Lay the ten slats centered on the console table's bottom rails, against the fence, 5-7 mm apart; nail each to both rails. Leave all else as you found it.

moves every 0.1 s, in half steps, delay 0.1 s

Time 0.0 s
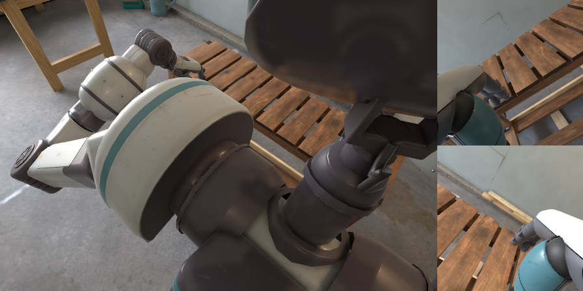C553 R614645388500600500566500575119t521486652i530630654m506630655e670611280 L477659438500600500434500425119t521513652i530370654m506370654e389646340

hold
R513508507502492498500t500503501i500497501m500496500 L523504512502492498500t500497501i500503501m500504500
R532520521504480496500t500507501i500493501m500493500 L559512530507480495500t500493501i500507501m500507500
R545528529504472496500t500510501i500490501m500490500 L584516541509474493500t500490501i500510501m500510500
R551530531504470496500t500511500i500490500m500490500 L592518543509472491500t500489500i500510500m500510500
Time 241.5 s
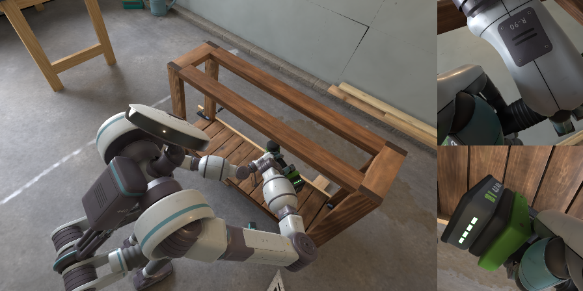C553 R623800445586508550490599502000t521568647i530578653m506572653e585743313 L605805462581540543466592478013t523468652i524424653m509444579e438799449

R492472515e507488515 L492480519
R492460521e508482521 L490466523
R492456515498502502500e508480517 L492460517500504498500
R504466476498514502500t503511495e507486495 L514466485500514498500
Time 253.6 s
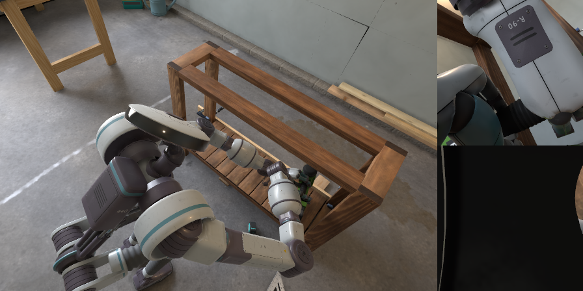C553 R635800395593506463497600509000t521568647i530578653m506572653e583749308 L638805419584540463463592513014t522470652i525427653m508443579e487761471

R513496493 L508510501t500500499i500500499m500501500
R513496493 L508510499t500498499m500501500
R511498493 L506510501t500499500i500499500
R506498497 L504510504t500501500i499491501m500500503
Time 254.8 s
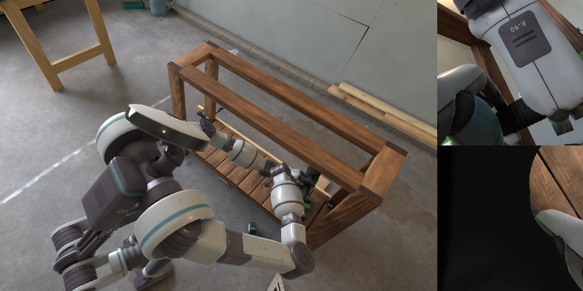C553 R639801393592508463495599509000t521567647i530577653m506571653e583748307 L640806417584539463463592513027t521476653i522411655m509446592e488761469

Li500505500
Lt500494500i500505499m500500501
Lt501482497i502515496m500500498
Lt502472494i504525492m500500496
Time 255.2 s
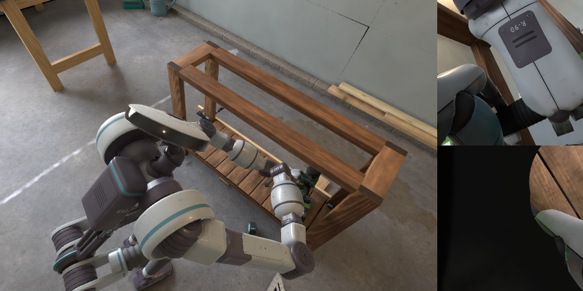C553 R639801393592508463495599509000t521567647i530577653m506571653e583748307 L640806417584539463463592513025t521476653i522415655m509446591e489761469

L502506504t502472492i504526491m500500496
R500494500 Lt502474493i504527491m500500496
Li504525492m500500496
hold
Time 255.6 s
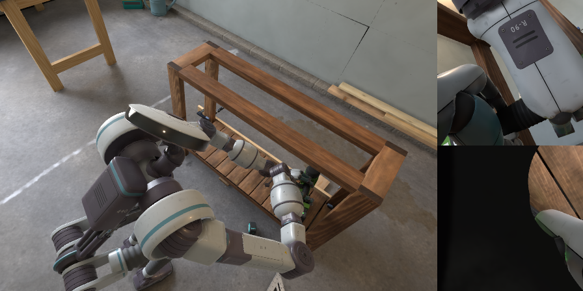C553 R638801393593507463496599509000t521567647i530577653m506571653e583748307 L641806418584540463462592513014t522468652i523421653m509446586e489761469

L500506502t502474492m500500496
hold
L500506504i504522492m500500497
Lm500500497
hold
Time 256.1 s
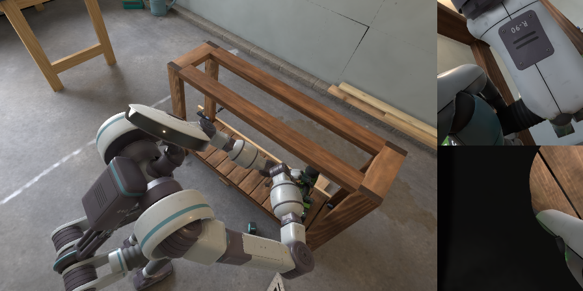C553 R639801393593507463496600509000t520567647i530578653m506571653e583748307 L641806417584540463462592513014t522468652i524423653m509444582e489761469

R500492502 L500504504
R502488504 L501502506
R505480509 L505492513
R509472515 L508482519
R512462519t502512494 L512470523
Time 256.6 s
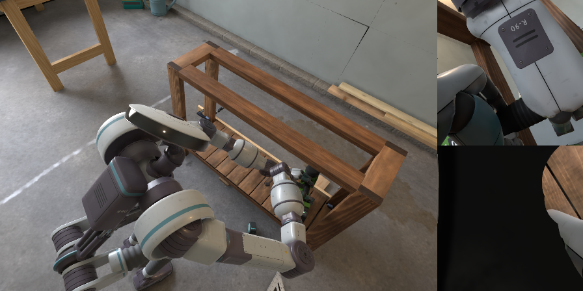C553 R639800394593507463496600509000t520567647i530577653m506571653e583748308 L641805418584540463462591513014t523468652i524424653m509444580e489760470

R514458520502502504500 L516462520500504498500e517468512
R520466500502512502500 L532466497500512498500e549454491
R524478476500522502500 L547474471500522498500t498473492i503519493m500500499
R528488465500526502500e503494508 L557480455500528498500t499472492i503519493
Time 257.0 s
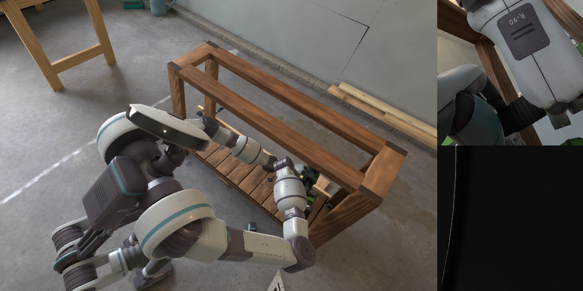C553 R643794397591507460496600509000t520568647i530577653m506572653e584745312 L646801422582540460462591514014t525470652i524426652m509444579e494755470

R527490467502526502500e503494510 L553482457502528498500
R511502475502516502500e498502500 L525490468502518500500
R492518481e493510485 L496506479
R482524484e494512483 L481518486
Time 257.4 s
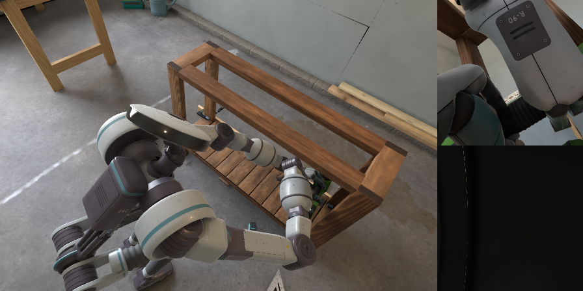C553 R648794389583507445498600509000t520568647i530577653m506572653e585745313 L656800412574540445465592520015t524471653i524427652m509444578e512748452

R483520484e496508483 L481516486
R487514487e495508485 L485514488
R489510489e495506485 L487516491
R490504495e499502494 L490512497
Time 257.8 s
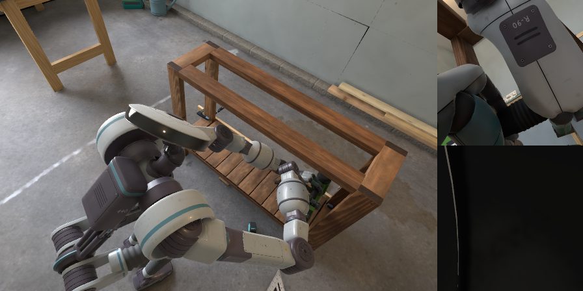C553 R644800386583506445499600509000t520568647i530578653m506572653e583748310 L652804409574540445466592520014t522470652i524427652m509444578e510751452

Re500498496
R498492502499500506500
hold
L500510500t503477495i502515495
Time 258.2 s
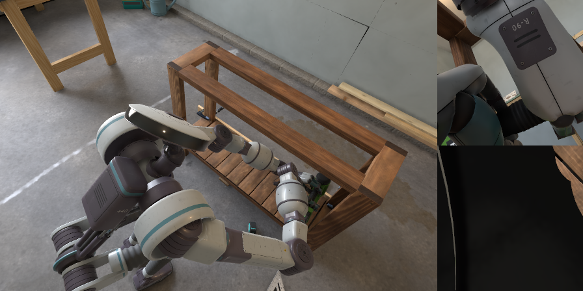C553 R644801385583506444499600510000t520568647i529578653m506572653e583749310 L651805408574540446466592521014t521470652i524427652m509444578e509752452

R500492498 L502510500t501491498i501506498
R504494496t501512494 L502510500t500501500i500501500
R509492495 L506508501i500500499
R513492493 L508508499t500501500i500500499
